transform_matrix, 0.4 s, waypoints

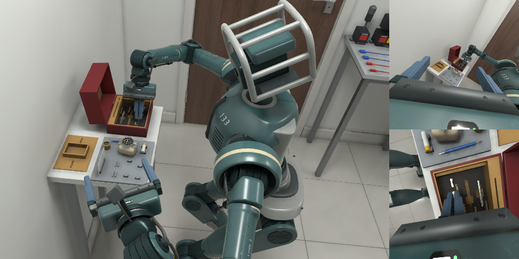R 415 -138 46, -1 34 -94, 100 4 0, 4. L 351 383 347, 46 -88 -13, -88 -47 10, 110. Base. Camera 204 858 946, 0 -73 -68, -99 -9 9
right matrix: -0.034 0.999 -0.014 0.415 0.941 0.037 0.338 -0.138 0.338 -0.002 -0.941 0.046; gripper: 0.004
left matrix: 0.149 -0.877 0.456 0.351 -0.069 -0.469 -0.880 0.383 0.986 0.100 -0.131 0.347; gripper: 0.110
base: 0.000 0.000 0.000

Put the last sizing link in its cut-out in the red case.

right matrix: -0.033 0.999 -0.015 0.415 0.941 0.036 0.337 -0.138 0.338 -0.003 -0.941 0.040
